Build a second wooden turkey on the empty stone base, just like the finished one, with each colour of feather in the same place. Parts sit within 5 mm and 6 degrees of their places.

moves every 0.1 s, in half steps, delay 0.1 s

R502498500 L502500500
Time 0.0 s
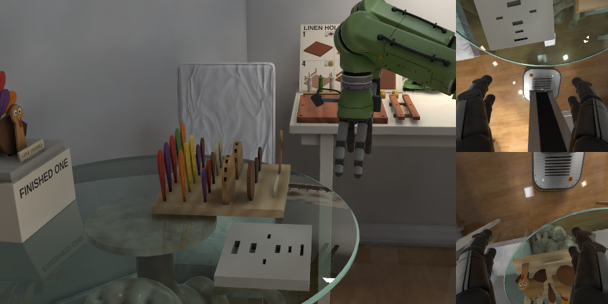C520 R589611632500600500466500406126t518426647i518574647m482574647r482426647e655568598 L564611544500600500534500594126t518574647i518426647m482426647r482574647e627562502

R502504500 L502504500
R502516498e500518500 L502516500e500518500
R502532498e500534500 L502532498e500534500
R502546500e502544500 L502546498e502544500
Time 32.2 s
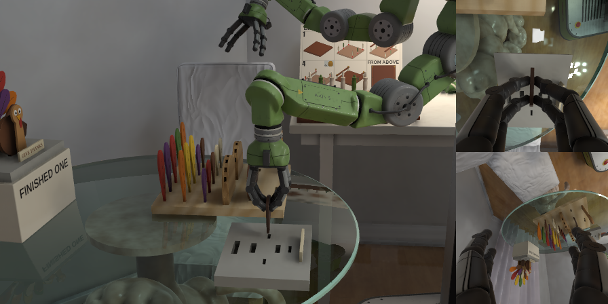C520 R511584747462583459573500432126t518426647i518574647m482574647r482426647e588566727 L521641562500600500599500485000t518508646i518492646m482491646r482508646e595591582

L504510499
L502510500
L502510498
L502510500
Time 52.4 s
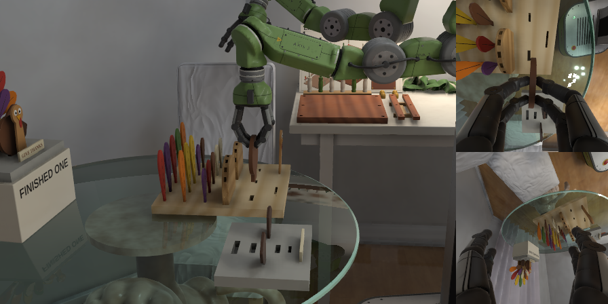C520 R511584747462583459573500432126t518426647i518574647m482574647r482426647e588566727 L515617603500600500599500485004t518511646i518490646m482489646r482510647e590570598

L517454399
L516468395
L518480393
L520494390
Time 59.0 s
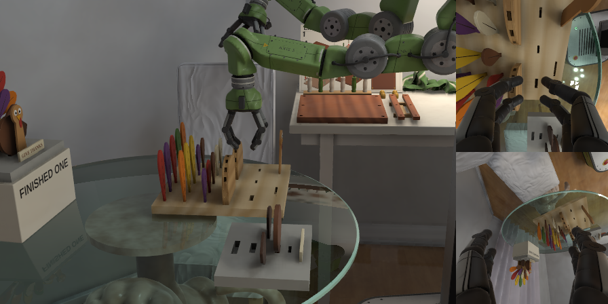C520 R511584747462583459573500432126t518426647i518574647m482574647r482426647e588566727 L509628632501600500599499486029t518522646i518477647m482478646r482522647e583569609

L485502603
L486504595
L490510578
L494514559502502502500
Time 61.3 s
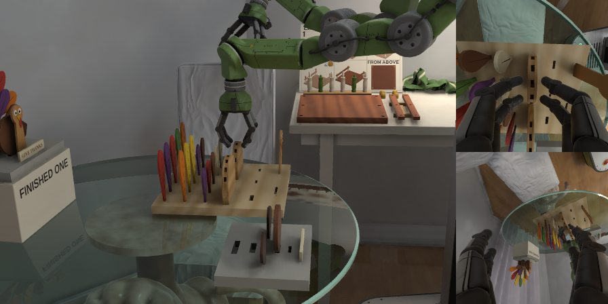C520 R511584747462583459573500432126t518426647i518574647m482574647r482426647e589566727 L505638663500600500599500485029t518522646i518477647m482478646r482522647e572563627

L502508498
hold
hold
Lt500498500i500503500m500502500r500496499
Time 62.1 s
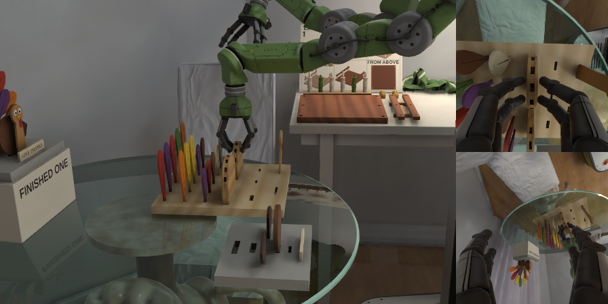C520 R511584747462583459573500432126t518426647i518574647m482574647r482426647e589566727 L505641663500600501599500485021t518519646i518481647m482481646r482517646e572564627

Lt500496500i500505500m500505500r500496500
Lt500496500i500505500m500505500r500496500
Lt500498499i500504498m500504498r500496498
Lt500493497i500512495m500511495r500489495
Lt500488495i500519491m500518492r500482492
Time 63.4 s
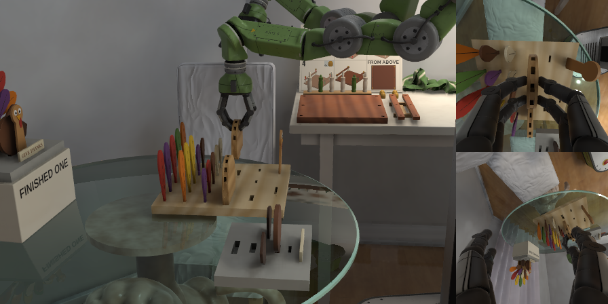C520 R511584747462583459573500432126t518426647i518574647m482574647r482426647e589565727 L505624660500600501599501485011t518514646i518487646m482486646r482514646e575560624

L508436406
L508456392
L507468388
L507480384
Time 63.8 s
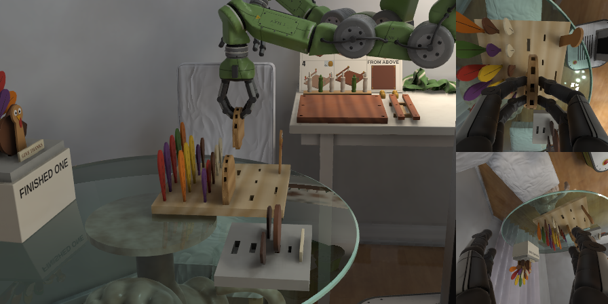C520 R511584747462583459573500432126t518426647i518574647m482574647r482426647e589565727 L506610642499600501599501485011t518514646i518487646m482486646r482514646e579558615

L507488382
L509496384
L509502384e508516453
L507506382e508520453
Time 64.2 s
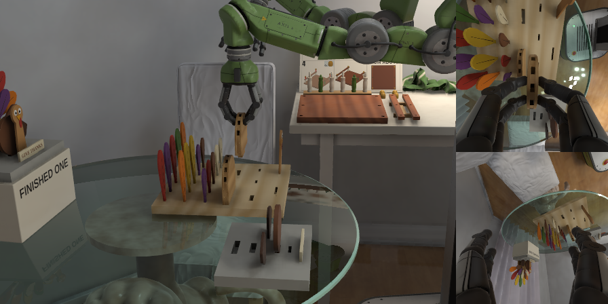C520 R511584747462583459573500432126t518426647i518574647m482574647r482426647e589565727 L507608615500600501599500485011t518514646i518487646m482486646r482514646e582559603

L507512382e506518453
L507514386
L507520386
L507524388
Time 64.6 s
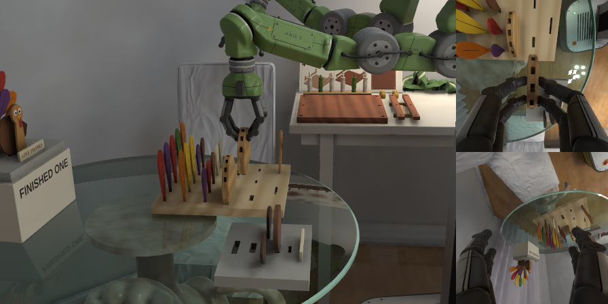C520 R511584747462583459573500432126t518426647i518574647m482574647r482426647e588566727 L509611590500600501599500485011t518514646i518487646m482486646r482514646e584563593

L507528388
L508532390
L508538390
L507542398
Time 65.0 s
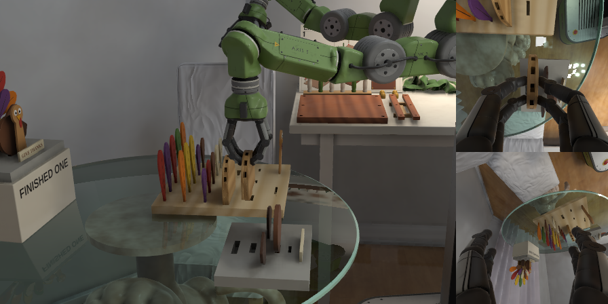C520 R511584747462583459573500432126t518426647i518574647m482574647r482426647e588566727 L510617566500600501599500485011t518514646i518487646m482486646r482514646e584567583

L508546404
L506546423
L503546445
L502540471
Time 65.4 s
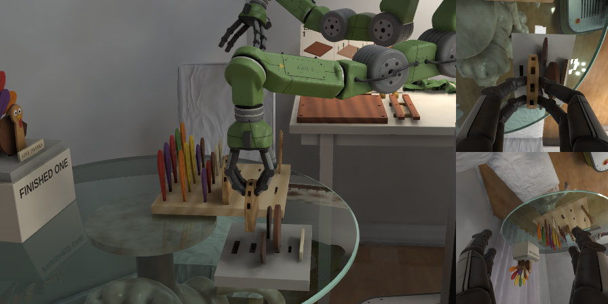C520 R511584746462583459573500432126t518426647i518574647m482574647r482426647e588566727 L511628548501600501599499485011t518514646i518487646m482486646r482514646e583570575

L503532490
L502516500
L502504502
hold
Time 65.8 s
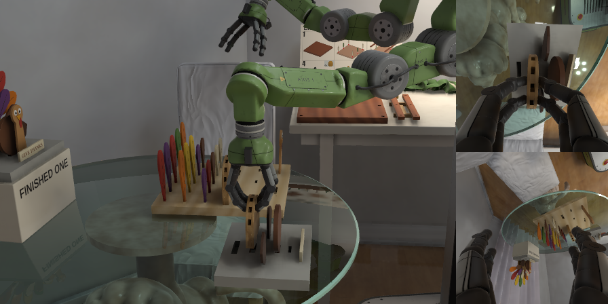C520 R511584746462583459573500432126t518426647i518574647m482574647r482426647e588566727 L511633545501600501599500485011t518514646i518487646m482486646r482514646e583573573

hold
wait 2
L502498502
hold
L502498502
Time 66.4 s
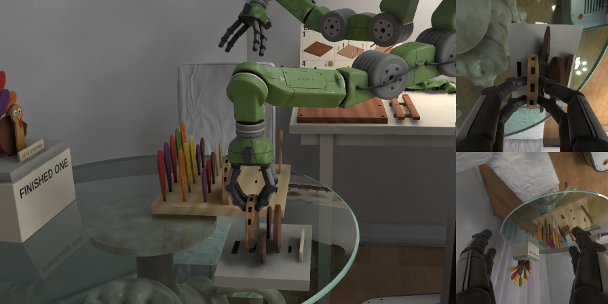C520 R511584746462583459573500432126t518426647i518574647m482574647r482426647e588566727 L511633546500600501599500485011t518514646i518487646m482486646r482514646e583573573

hold
hold
hold
L502502500
L502506498500498500500
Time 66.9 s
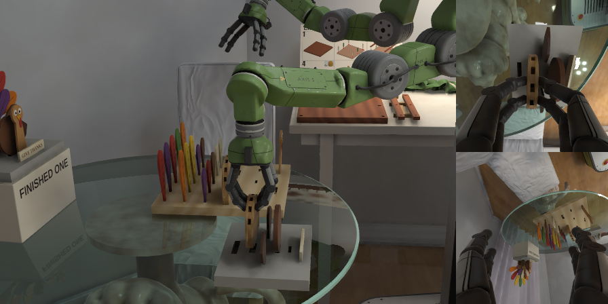C520 R511584746462583459573500432126t518426647i518574647m482574647r482426647e588566727 L511634546500600501599500485011t518514646i518487646m482486646r482514646e583573573

L502508498
L502508498
L502510500
L502510500
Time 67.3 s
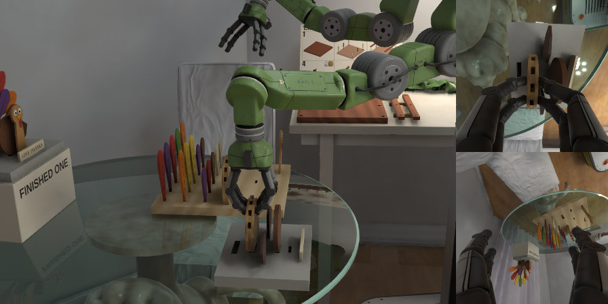C520 R511584746462583459573500432126t518426647i518574647m482574647r482426647e588566727 L511636546500600501599500486011t518514646i518487646m482486646r482514646e583574573

L502510502
L502508500
L502508500
L502510500
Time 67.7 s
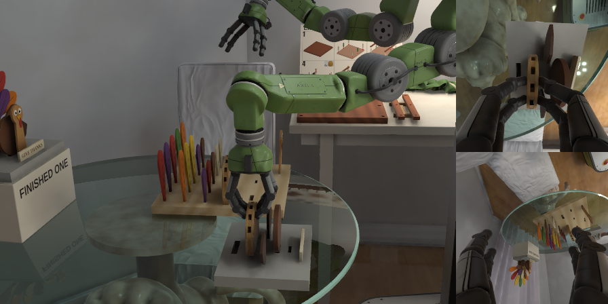C520 R511584746462583459573500432126t518426647i518574647m482574647r482426647e588566727 L511638546500600501599500486011t518514646i518487646m482486646r482514646e583574573

L504510499
L504510499
L502506500
hold
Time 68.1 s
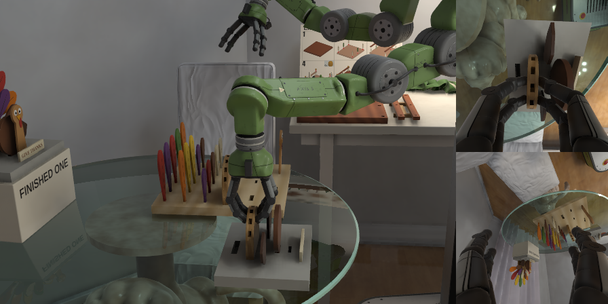C520 R511584746462583459573500432126t518426647i518574647m482574647r482426647e588566727 L511641546500600501599500486011t518514646i518487646m482486646r482514646e583575573

hold
Lt500491496i500513494m500513494r500486494
Lt500497499i500505499m500505499r500495499
Lt500501500i500499500m500499500r500501500
Lt500501500i500499500m500499500r500501500
Lt500502500i500499500m500498500r500502500
Lt500502500i500498500m500498500r500502500
Lt500506500i500493500m500495500r500506500
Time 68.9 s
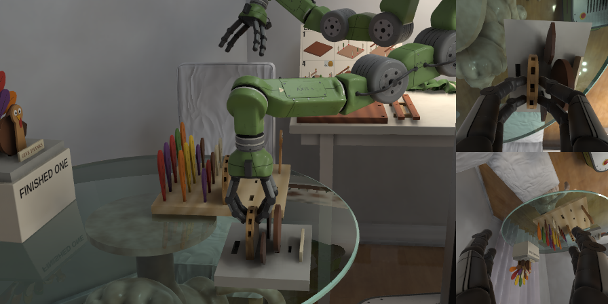C520 R511584746462583459573500432126t518426647i518574647m482574647r482426647e588566727 L511641546500600501599500486016t518516646i518485647m482484646r482516646e583575573

L502496500t500505500m500495500
L502482500m500496500
L502466500m500497500
L502458502r500501500
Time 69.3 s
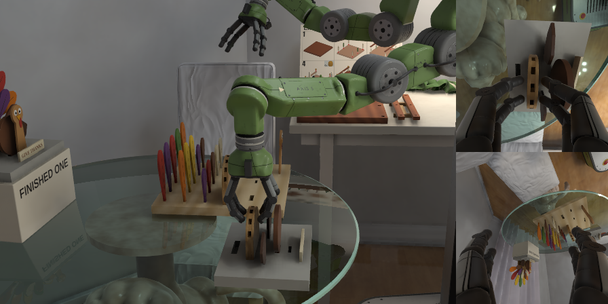C520 R511584746462583459573500432126t518426647i518574647m482574647r482426647e588566727 L511639546500600501599500486027t518522646i518478647m482479646r482521646e583575573

L501460508
L498468529
L494476547
L491482568
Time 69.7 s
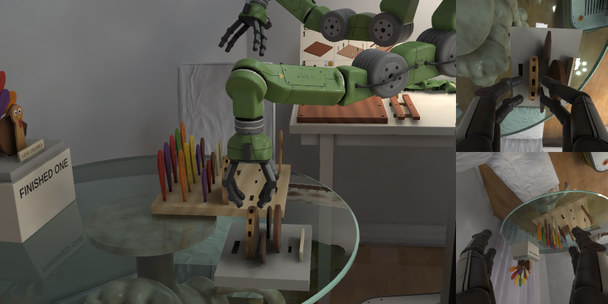C520 R511584746462583459573500432126t518426647i518574647m482574647r482426647e588566727 L510632549500600500599500486028t518522646i518478647m482478646r482522646e583572575

L489482584
L488484596
L487486601
L486488605
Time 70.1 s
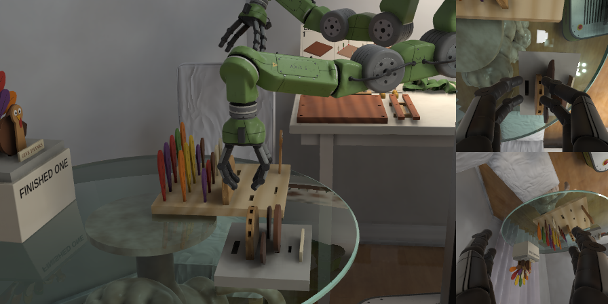C520 R511584746462583459573500432126t518426647i518574647m482574647r482426647e588566727 L508628563500600500599500486028t518522646i518478647m482478646r482522646e583571582

L486488605
L485488603502502502500
L487490603
L485492603
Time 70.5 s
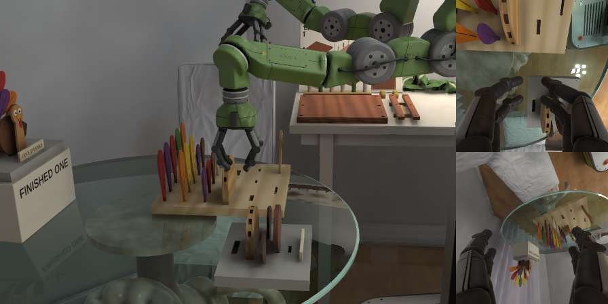C520 R511584747462583459573500432126t518426647i518574647m482574647r482426647e588566727 L504626585500600500599500486028t518522646i518478647m482478646r482522646e581568591

L485494601500500502500
L488496592
L491500582
L492506564
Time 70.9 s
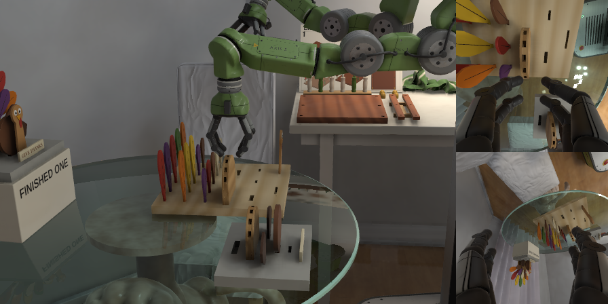C520 R511584747462583459573500432126t518426647i518574647m482574647r482426647e588566727 L500625610499600500599501485028t518522646i518478647m482478646r482522646e578565601

L494512545
L499518524
L501520508
L502514500
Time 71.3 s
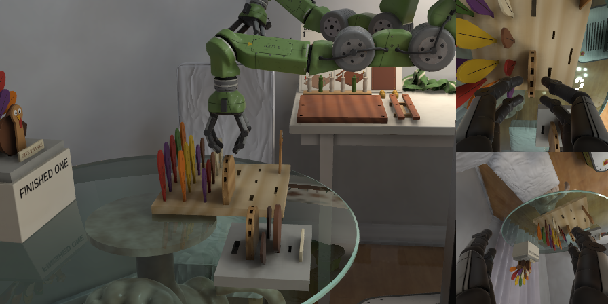C520 R511584747462583459573500432126t518426647i518574647m482574647r482426647e588566727 L498627621499600500599501485028t518522646i518478647m482478646r482522646e575564605

hold
hold
hold
hold
hold
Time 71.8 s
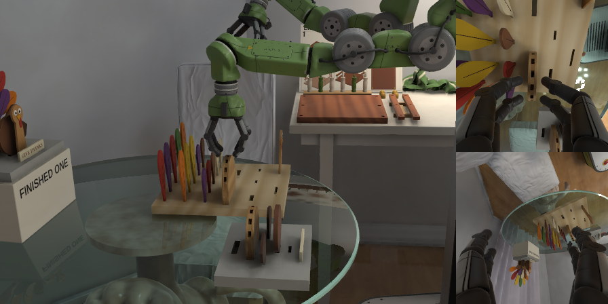C520 R511584747462583459573500432126t518426647i518574647m482574647r482426647e589566727 L498629621499600500599501485028t518522646i518478647m482478646r482522646e575565605

L504498497
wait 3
L502506498
L502514498500500498500
L502520498
L502522498
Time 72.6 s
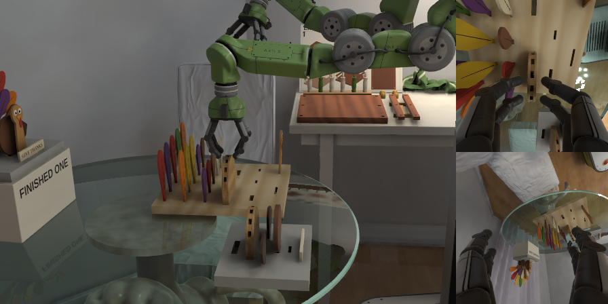C520 R511584747462583459573500432126t518426647i518574647m482574647r482426647e588566727 L499631621500600500599500485028t518522646i518478647m482478646r482522646e575565605

L502520498
L502514500
hold
Le502522500
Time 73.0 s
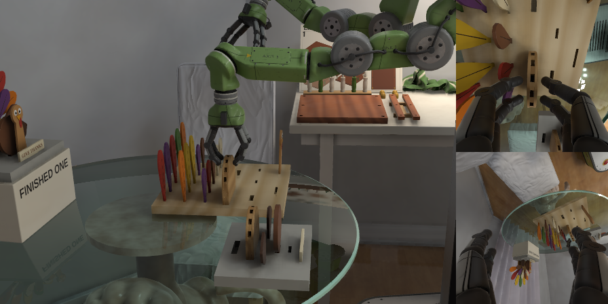C520 R511584747462583459573500432126t518426647i518574647m482574647r482426647e589566727 L498635621500600500599500485028t518522646i518478647m482478646r482522646e574567606

L504498497
hold
hold
Lt500498500i500503500m500502500r500498500
Lt500496500i500505500m500504500r500496500
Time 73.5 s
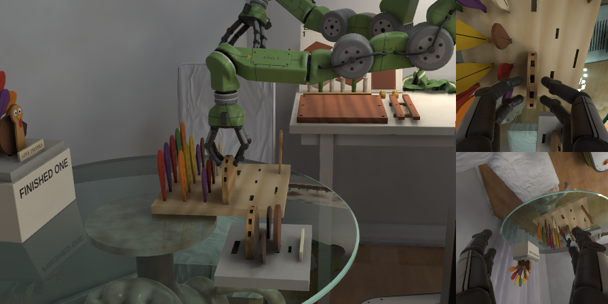C520 R511584747462583459573500432126t518426647i518574647m482574647r482426647e589566727 L498635621500600500599500485028t518522646i518478647m482478646r482522646e575568606

Li500505500m500504500r500496500
Lt500496500i500505500m500504500r500496500
Lt500496500i500505500m500504500r500496500
Lt500496500i500505500m500504500r500496500
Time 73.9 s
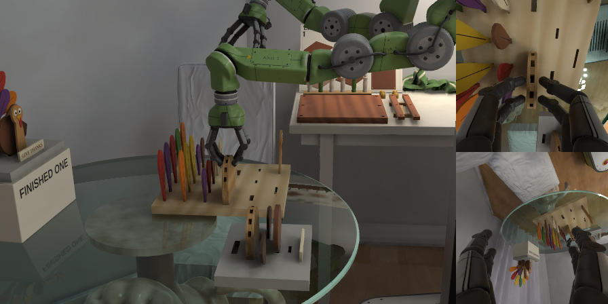C520 R511584747462583459573500432126t518426647i518574647m482574647r482426647e589566727 L498635621500600500599500485019t518518646i518483647m482482646r482518646e575568606

Lt500496500i500505500m500504500r500496500
Lt500501500i500500499m500505500r500495500
Lt500498499i500505498m500504499r500496499
Lt500492497i500513495m500511496r500489496
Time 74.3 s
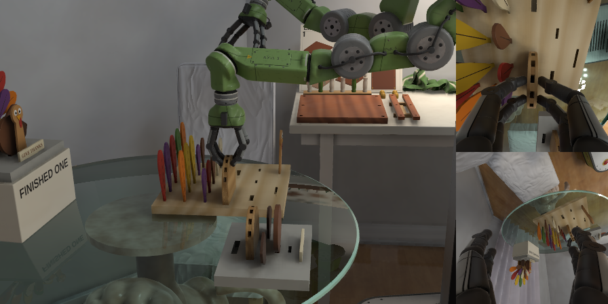C520 R511584747462583459573500432126t518426647i518574647m482574647r482426647e588566727 L498635621500600500599500485015t518516647i518485647m482485647r482515647e575568606

Lt500487495i500520492m500517492r500482492
Lt500486494i500520491m500519491r500481491
L502496498
L502482498
L504466497
L503458496
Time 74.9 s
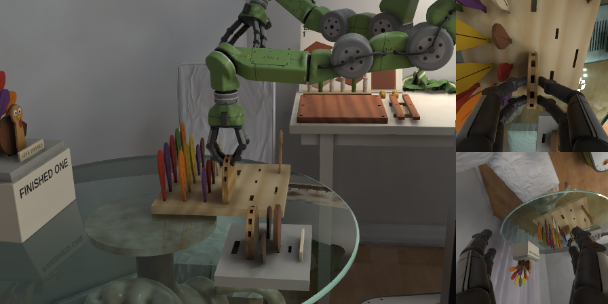C520 R511584747462583459573500432126t518426647i518574647m482574647r482426647e589566727 L498634621500600500599500485011t518514646i518487646m482486646r482514646e575568606

L503456490
L504466471
L506478451
L505484429
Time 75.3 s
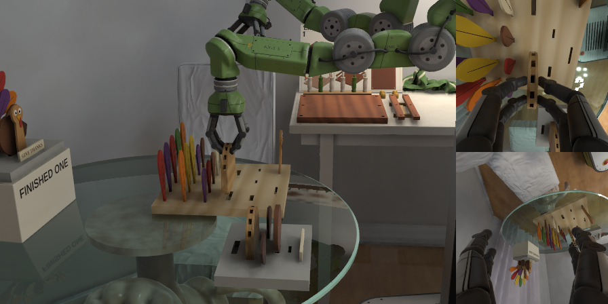C520 R511584747462583459573500432126t518426647i518574647m482574647r482426647e589566727 L499626618500600500599500485011t518514646i518487646m482486646r482514646e575565604

L505484413
L505488400
L506490396
L506490394
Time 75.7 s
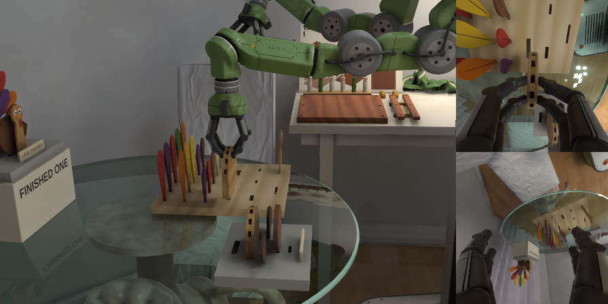C520 R511584747462583459573500432126t518426647i518574647m482574647r482426647e589566727 L499624601500600501599500485011t518514646i518487646m482486646r482514646e577565597

L506492392
L506492392
L506494392
L506494392
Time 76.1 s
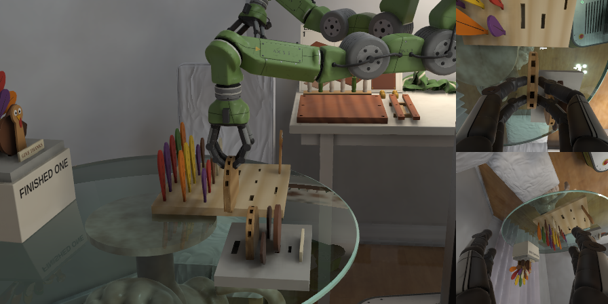C520 R511584747462583459573500432126t518426647i518574647m482574647r482426647e588566727 L500622578500600501599500485011t518514646i518487646m482486646r482514646e577565587

L506498396
L506500406
L506504421
L506510441
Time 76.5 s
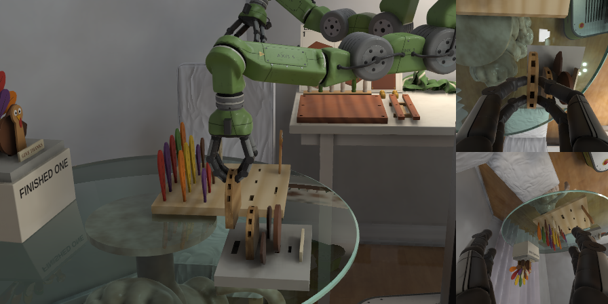C520 R511584746462583459573500432126t518426647i518574647m482574647r482426647e588566727 L501622559500600501599500485011t518514646i518487646m482486646r482514646e576563577

L505518461
L504522481
L503522494
L502514500
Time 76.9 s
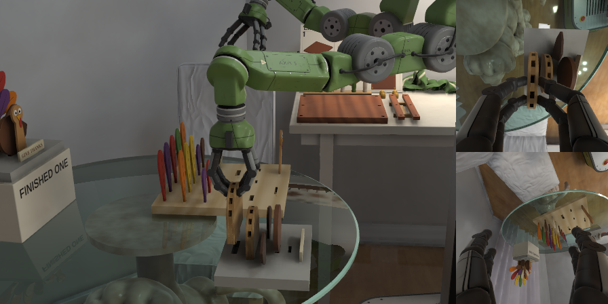C520 R511584746462583459573500432126t518426647i518574647m482574647r482426647e589566727 L502625547500600501599500485011t518514646i518487646m482486646r482514646e575564572

hold
hold
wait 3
L502498502
hold
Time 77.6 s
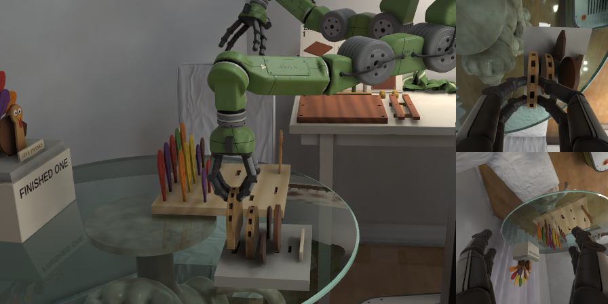C520 R511584746462583459573500432126t518426647i518574647m482574647r482426647e589566727 L502628547500600500599500485011t518514646i518487646m482486646r482514646e575565573

hold
hold
L502500500
L502504498500498500500
L502508498502498498500
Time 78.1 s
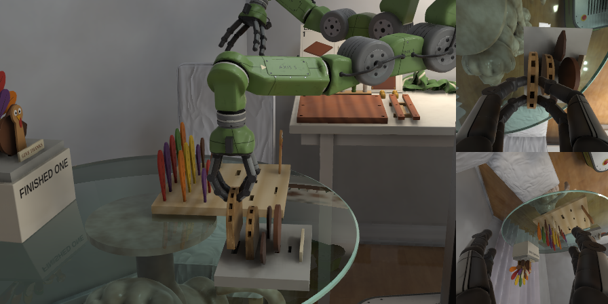C520 R511584746462583459573500432126t518426647i518574647m482574647r482426647e589566727 L502629547500600500599500485011t518514646i518487646m482486646r482514646e575565573

L502508500
L504508499
L504508499
L504510499
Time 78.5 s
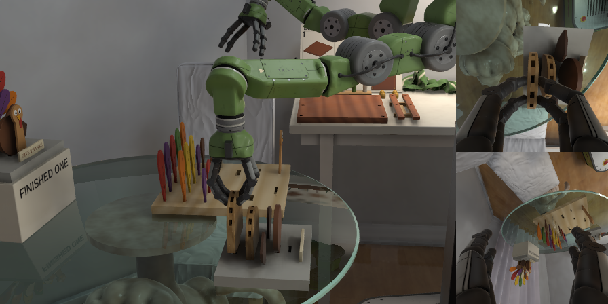C520 R511584746462583459573500432126t518426647i518574647m482574647r482426647e588566727 L502631547501600501599499486011t518514646i518487646m482486646r482514646e574565572

L502510502
L502508500i500518492r500481491
L502508500
L502508500
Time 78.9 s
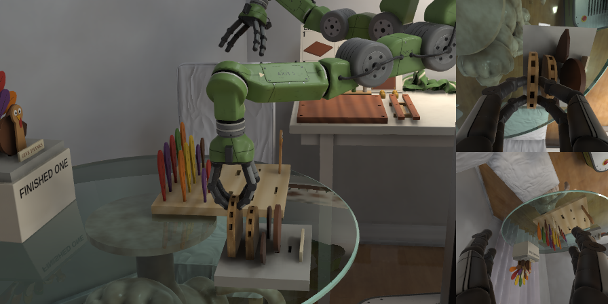C520 R511584746462583459573500432126t518426647i518574647m482574647r482426647e589566727 L502633547501600501599499486011t518514646i518487646m482486646r482514646e574566572

L502510500
L504506499
hold
hold
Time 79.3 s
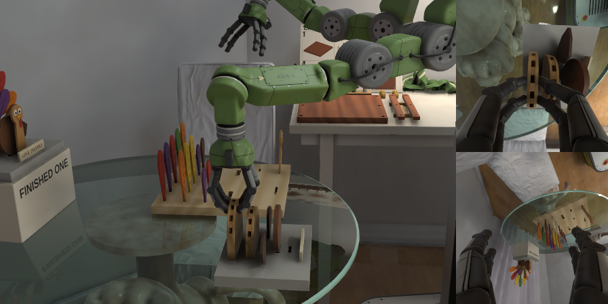C520 R511584746462583459573500432126t518426647i518574647m482574647r482426647e589566727 L502635547501600501599499486011t518514646i518487646m482486646r482514646e574567572

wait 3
Lt500493497i500510496m500509496r500490496
L502498500t499500500i500501500m500501500r500499500
Lt500501500i500499500m500499500r500501500
Lt500501500i500499500m500499500r500501500
Lt500502500i500498500m500498500r500502500
Lt500502500i500498500m500498500r500502500
Lt500506500i500493500m500494500r500506500
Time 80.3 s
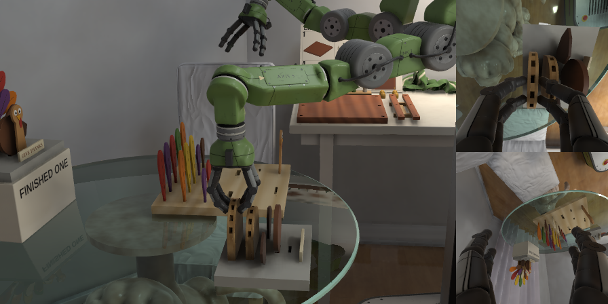C520 R511584746462583459573500432126t518426647i518574647m482574647r482426647e588566727 L502635547501600501599499486017t518517646i518484647m482484646r482516647e574567572

L502496500t500505500
L502482500
L504468501m500498500r500502500
L505462507
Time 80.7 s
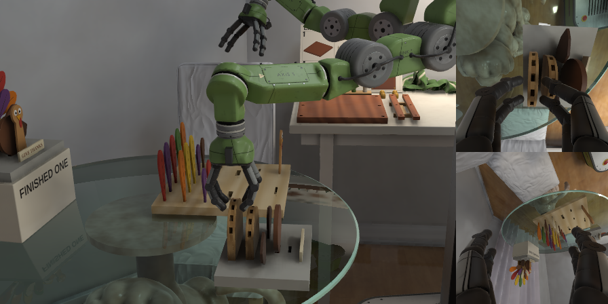C520 R511584746462583459573500432126t518426647i518574647m482574647r482426647e588566727 L501634547501600501599499486028t518522646i518478647m482479646r482521647e574566572

L508466517
L515474538
L522482560
L529486581500500500500
